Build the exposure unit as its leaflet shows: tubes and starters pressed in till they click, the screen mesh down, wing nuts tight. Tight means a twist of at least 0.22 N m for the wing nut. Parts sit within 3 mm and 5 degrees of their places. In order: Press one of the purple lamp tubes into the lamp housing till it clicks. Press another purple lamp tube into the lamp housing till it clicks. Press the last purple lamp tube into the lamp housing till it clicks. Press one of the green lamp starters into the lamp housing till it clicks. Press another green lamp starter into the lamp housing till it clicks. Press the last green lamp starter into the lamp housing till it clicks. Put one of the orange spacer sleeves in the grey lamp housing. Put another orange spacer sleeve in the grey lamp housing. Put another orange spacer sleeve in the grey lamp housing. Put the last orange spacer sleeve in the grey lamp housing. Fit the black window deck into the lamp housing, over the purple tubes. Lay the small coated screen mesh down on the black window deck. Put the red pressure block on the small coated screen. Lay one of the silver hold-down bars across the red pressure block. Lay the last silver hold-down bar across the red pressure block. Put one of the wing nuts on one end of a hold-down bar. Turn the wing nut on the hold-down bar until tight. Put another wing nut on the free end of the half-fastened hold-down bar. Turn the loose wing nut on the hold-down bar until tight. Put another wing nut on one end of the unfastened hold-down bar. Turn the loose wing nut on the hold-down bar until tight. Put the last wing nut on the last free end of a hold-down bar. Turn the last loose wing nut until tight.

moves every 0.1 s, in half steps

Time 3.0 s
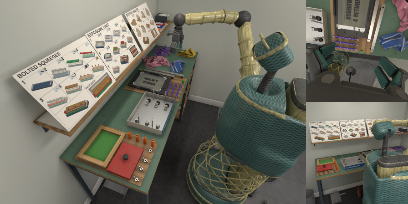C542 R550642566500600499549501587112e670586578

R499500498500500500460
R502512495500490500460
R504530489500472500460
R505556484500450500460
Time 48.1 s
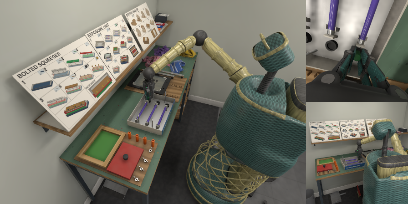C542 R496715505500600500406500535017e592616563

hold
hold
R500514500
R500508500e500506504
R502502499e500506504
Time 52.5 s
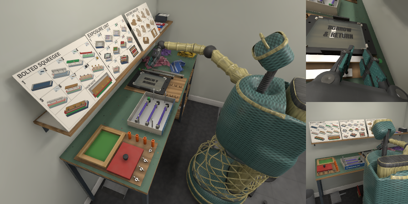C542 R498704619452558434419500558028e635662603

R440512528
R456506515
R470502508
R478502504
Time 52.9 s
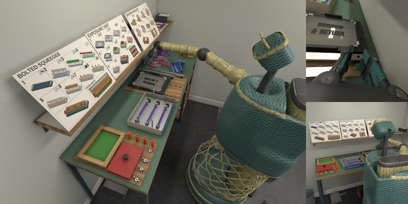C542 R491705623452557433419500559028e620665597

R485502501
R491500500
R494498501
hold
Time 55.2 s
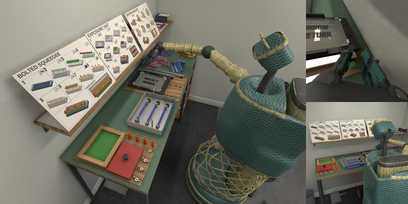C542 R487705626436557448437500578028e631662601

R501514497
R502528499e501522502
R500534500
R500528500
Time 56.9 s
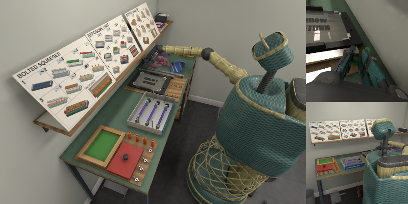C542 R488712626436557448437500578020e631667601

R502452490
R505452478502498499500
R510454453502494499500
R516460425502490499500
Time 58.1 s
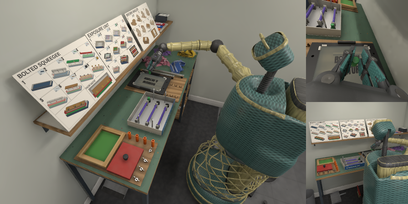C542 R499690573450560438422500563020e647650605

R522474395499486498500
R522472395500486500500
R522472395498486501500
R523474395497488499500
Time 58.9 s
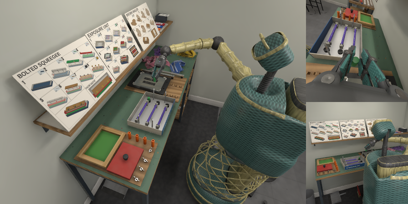C542 R509679527463559429412500547020e646642603

R523472397498486501500
R523478397497488499500
R522502400496488500500
R520530410496488502500
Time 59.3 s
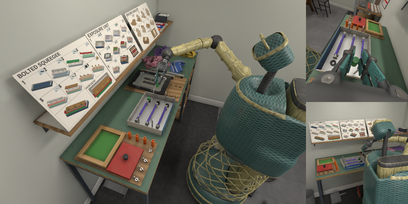C542 R514677505469558424408501538020e640638601

R514566437
R506592468498496501500e483546506
R504594489e486552507
R502584499e492544506
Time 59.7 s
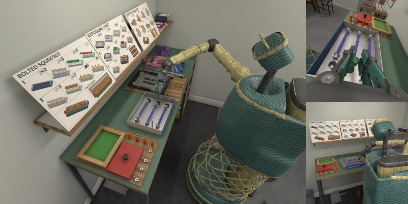C542 R515696499471557423406501535020e636646601

R502562499
R501544497
R500528500
R500518500
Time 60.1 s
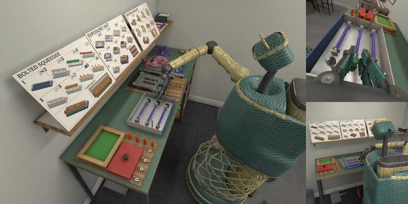C542 R515705499471557423406501535020e634651601

R500512500
R499508498
hold
R500500500
R500500500
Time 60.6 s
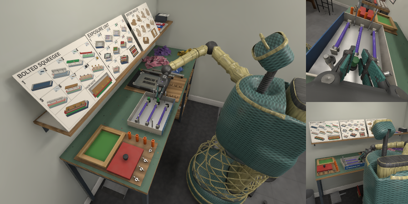C542 R515707499471557423407500535020e634652601

hold
hold
R500508500502500499500
R499516503
R499516503
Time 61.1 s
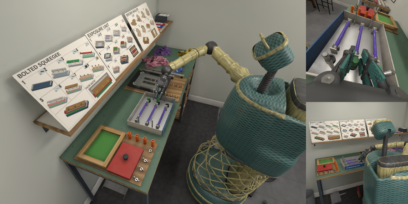C542 R515708499471558424407501535020e634652601

R500514500
R502512499502500499500
R501514497
R499516498
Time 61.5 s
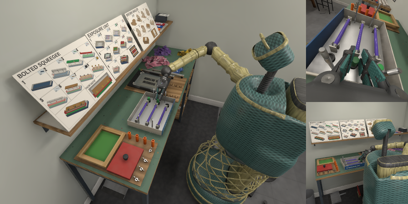C542 R515711499472558424406501535020e633653601

R499516498504500498500
R499514498
R499514498
hold
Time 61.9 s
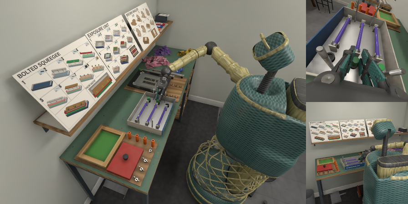C542 R515712499472559424407501536020e633653601

hold
R500506500500500500500
R500498500
R500498500499500498500
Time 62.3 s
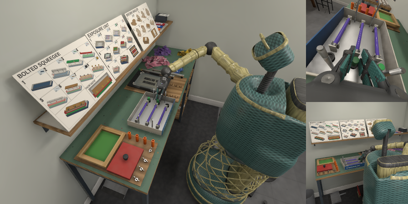C542 R515712499472558424407501536020e633653601

hold
hold
hold
R500500500500500500510
hold
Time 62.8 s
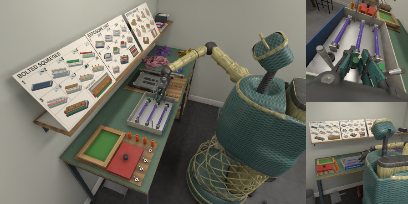C542 R515712499471558424407501536020e633653601

hold
hold
R499498498
R499484498
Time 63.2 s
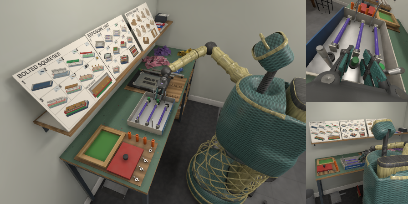C542 R515711499472558424407501536030e633653601

R499468498
R502446499
R500428500e511472499
R499416498
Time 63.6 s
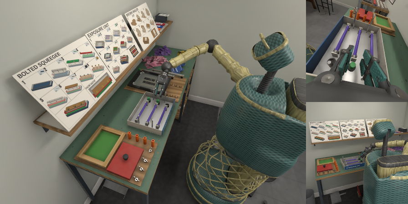C542 R515698499471558424407501536030e635648601

R499414498
R499418498
R499428498
R499448498
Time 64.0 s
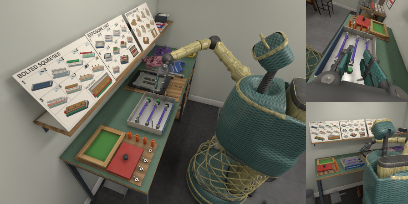C542 R515681499471558424407501536030e636639600

R500468500
R500486500
hold
hold
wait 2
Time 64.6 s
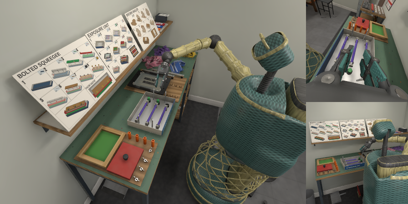C542 R515678499472558424407501536030e637637599

B500500504
B500500515
B500500530
R496502496 B500500545
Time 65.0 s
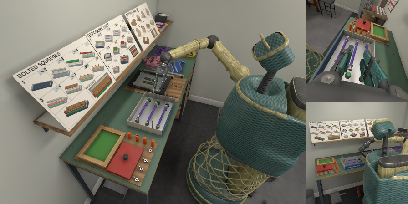C542 R512678492475558422405501531030e629637598

B500500557
R497500495 B500500564
B500500568
B500500568
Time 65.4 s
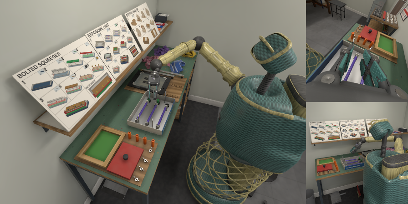C542 R501678461490558419401501512030e595637587

B500500563
B500500554
B500500542
B500500527
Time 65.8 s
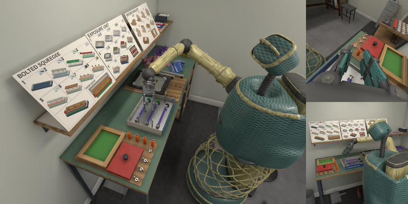C542 R497679433504558419400501496030e569637574

R502498504 B500500511
R503498505
hold
hold
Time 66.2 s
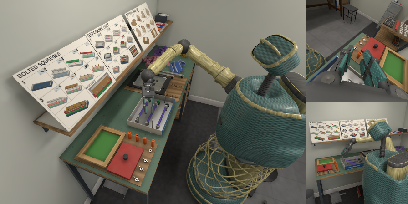C542 R497678431505558419400501494030e566637572

hold
hold
R500500500
hold
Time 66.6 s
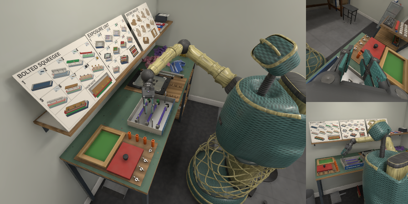C542 R497678431505558419400501494030e566637572

hold
hold
R500478500
R501454506503500501500
R503440532510500506500
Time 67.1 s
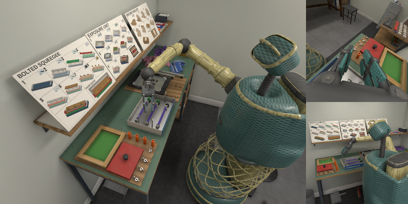C542 R497674431505559419400501494030e568635572

R503442561517498512500
R505470587523496515500
R504502603529496517500e555480535
R504520607531496518500
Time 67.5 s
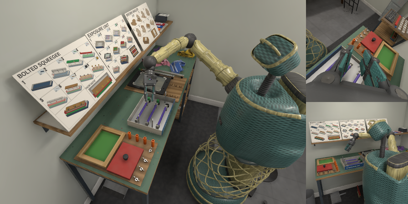C542 R498667449499571430401491492030e579627578

R504524607531496518500
R504524607532496515500
R504524607532496515500e553494530
R504524607533494517500e551502531
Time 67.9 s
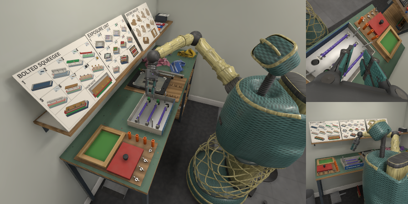C542 R499672473491585447403481486030e591625586

R505524609533494517500e550504529
R505522609534494514500e549504527
R506522606534494514500e548508525
R506524606534494514500e547510523
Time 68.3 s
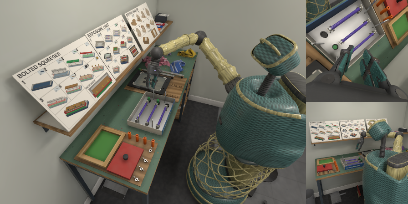C542 R500677497482593468407473476030e602627592

R505524609534496514500e545514522
R504524607535496512500e543518523
R504522607535494512500
R504522607535494512500
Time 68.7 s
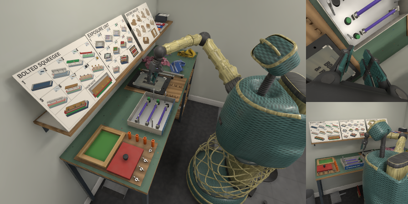C542 R501682521473596490411471465030e613631598

R507522608535494512500
R506522606535494512500e545534522
R504522607535494512500e542540522
R504522607536494509500
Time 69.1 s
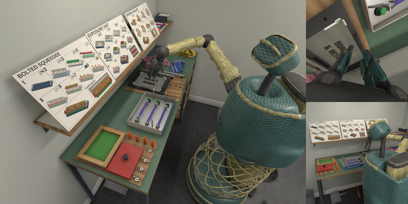C542 R502687545464593512415473455030e623638602

R507522608536494509500
R506520606537496511500
R506520606536496509500
R502522606536496509500
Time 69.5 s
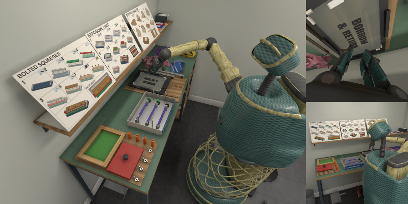C542 R503691569457584534419481445030e633647606

R500524607536496509500e538552513
R493522606535496507500
R482524603532496506500
R466524597530498505500
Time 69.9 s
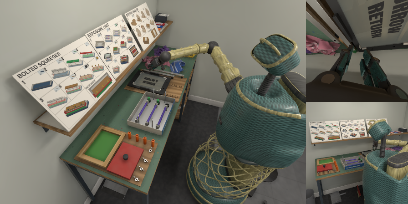C542 R501696593452571551421490439030e640655608

R454524592527498505500
R442522585522498505500
R433524576518498505500
R427522561513498503500
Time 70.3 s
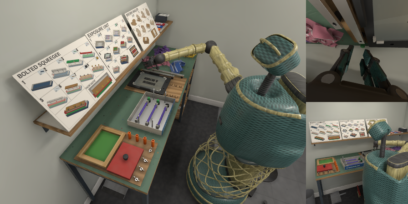C542 R489702612449560562422498438030e633652607

R429518546507498501500e437476485
R444512530505500502500e446486486
R459508516
R471504510
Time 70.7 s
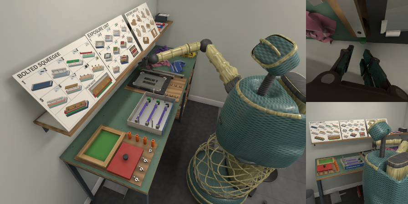C542 R476705620449558564422500438030e621648604

R480504505
R488502504
R494500501
R496498500
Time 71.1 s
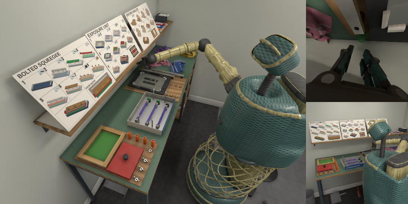C542 R473706622449557564422500438030e618647603

hold
hold
R499498498
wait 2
R497512504500498500506
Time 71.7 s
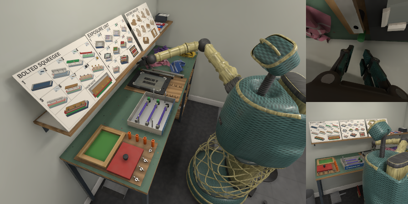C542 R472705622449557564422500438030e618646603

R495524507
R496528506
R498524501
R500516500
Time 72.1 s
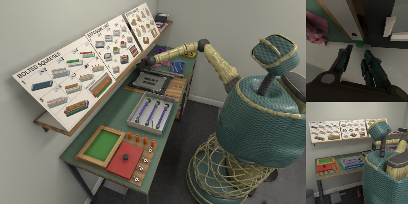C542 R471711623448557563422500437036e616647603

R500510500
R502508499
R502506499
hold
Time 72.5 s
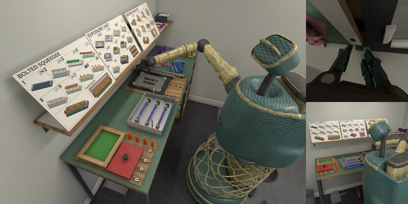C542 R471713623448557563422500437036e616648602

R501500497
R501500497500500500464
hold
hold
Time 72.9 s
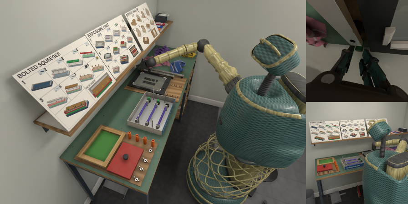C542 R471714623448557563422500437020e616648602

hold
hold
hold
R499480498
R502462499
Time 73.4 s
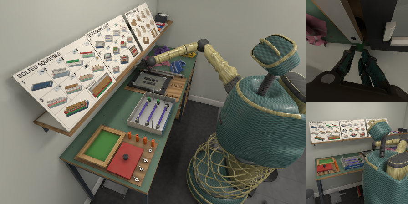C542 R471711623448557563422500437020e616647603

R512452496500502500500e518498505
R523452493498502501500e531504509
R548458489495504503500e555512515
R574466488490506503500e578528522
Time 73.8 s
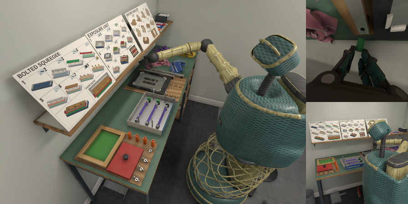C542 R480702622449559563421497439020e624648605

R595478484488508504500e592546523
R605488481487510504500e600564522
R606494481487510504500
R606494479484510504500
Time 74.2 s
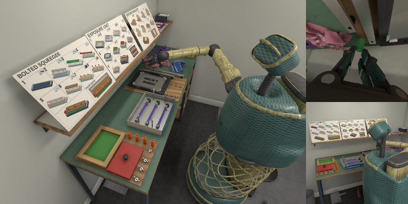C542 R499700618450563560418489444020e645662609

R595490462474518506500
R577486444464526509500
R547482428457532508500
R520480419453538508500
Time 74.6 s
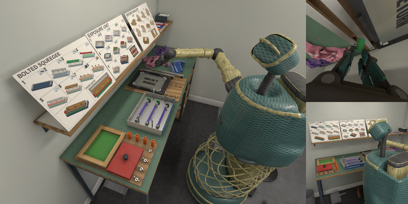C542 R517697605456575549411468468020e656671610

R506476414452542506500
R507478411453542505500
R507478411455544504500
R506478414454546503500
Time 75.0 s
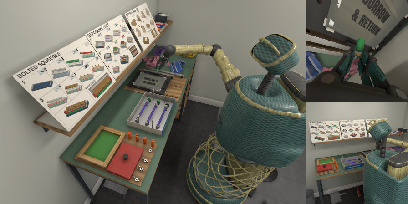C542 R519692587466588533409460511020e649662609

R506480417454548498500
R507482420455548495500
R508484422459548494500
R509486424461550493500
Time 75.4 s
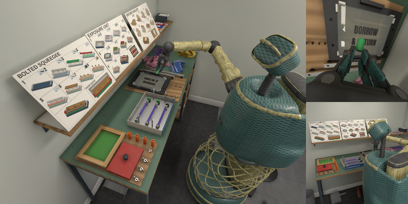C542 R520688571476596517418471549020e642653608

R509484420462552490500
R513478413462552487500
R515478410465552484500
R517482409466552481500
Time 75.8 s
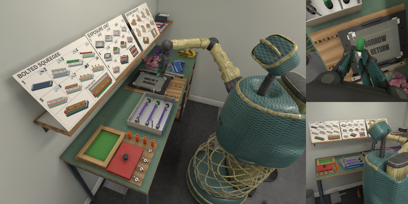C542 R523683550489599495447498585020e636646606

R520484410467552478500e473476491
R523484411469552478500e476482492
R523484408471552474500e476480492
R523482406472550471500e475478490
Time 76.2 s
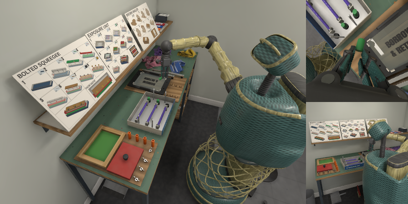C542 R529680531501597476485524596020e631641605

R523482406475550468500e475476490
R525484407476550465500
R525484407477548462500
R524482405479548462500
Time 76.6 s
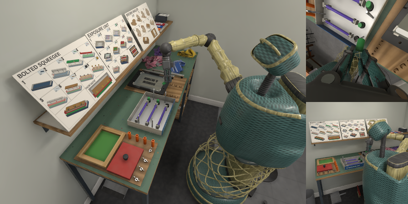C542 R534676510514589457528538588020e626635602

R523482406480548461500
R522486409481546458500
R519504421484542454500e473494491
R509526437486540453500
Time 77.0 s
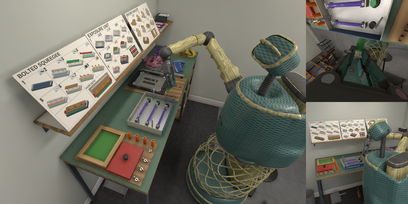C542 R539676492524577441566531568020e620631600

R495564467487538455500
R485592492488532459500
R481598503490526462500
R482588504493522468500e474532502
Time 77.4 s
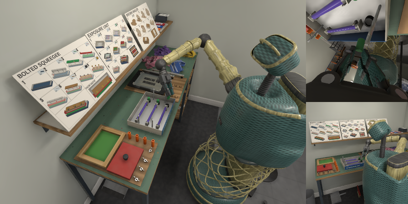C542 R535694490532563429586512550020e614635599

R488566504496516475500
R493546504498512483500
R494528501499508489500
R496518500501504493500
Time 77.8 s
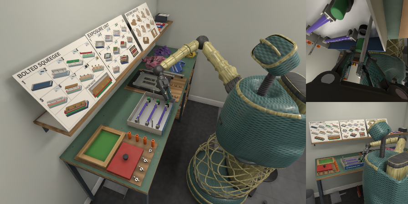C542 R534704491533558426591502542020e611639599

R497512499500502496500
R499508498501502497500
R500504500
R500502500
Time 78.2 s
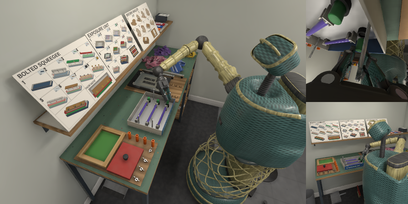C542 R533705491534558426591500541020e609639599

hold
hold
hold
R501508497497500499500
R501518497
